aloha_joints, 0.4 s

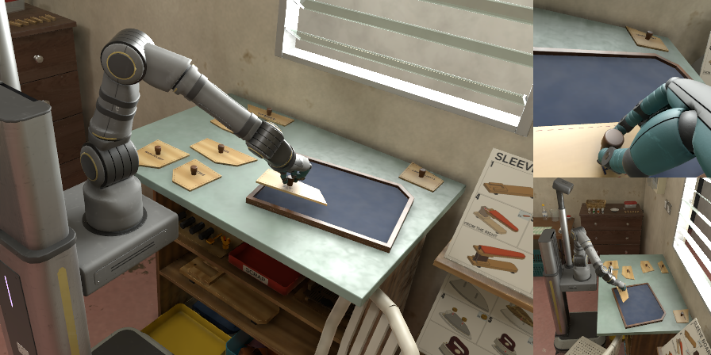R joints 96 9 35 117 51 39 -54, 359 -294 935, 25 34 -91, 81 -59 1, 5, tips 13 27 105, 13 53 106, 6 37 53. Torso joints 473. Base. Camera -567 -847 1588, 71 48 -52, 60 -80 8
[1.671, 0.165, 0.617, 2.044, 0.888, 0.682, -0.939, 0.07, 0.013, 0.027, 0.105, 0.013, 0.053, 0.106, 0.006, 0.037, 0.053, 0.473, 0.000, 0.000, 0.000]

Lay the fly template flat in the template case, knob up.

[1.692, 0.220, 0.599, 2.063, 0.911, 0.662, -1.037, 0.00, 0.013, 0.035, 0.102, 0.014, 0.045, 0.103, 0.006, 0.037, 0.054, 0.473, 0.000, 0.000, 0.000]
